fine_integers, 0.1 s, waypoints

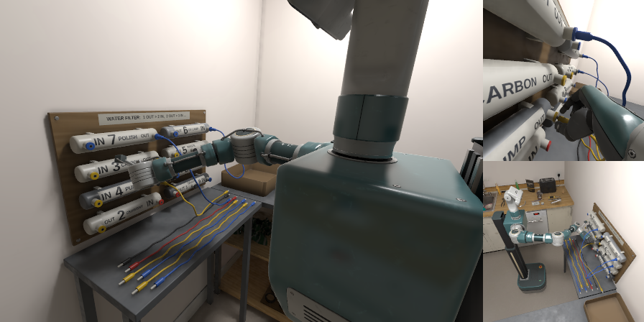R 737 -136 193, 58 -31 -75, 17 -86 49, 8, tips 15 30 124, 16 63 125, 7 44 70, -10 40 64, -21 40 56. Base. Camera 10 314 505, 58 -77 -27, -79 -61 5
73713,-13571,19308,25564,4412,7676,834,1497,3026,12441,1568,6304,12493,667,4415,7004,-971,3964,6403,-2134,3991,5649,0,0,0

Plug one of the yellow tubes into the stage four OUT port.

72586,-13954,19121,25546,4268,7676,1081,1501,2876,12461,1553,6407,12504,619,4395,7256,-978,4029,6570,-2114,3979,5828,8,5,5
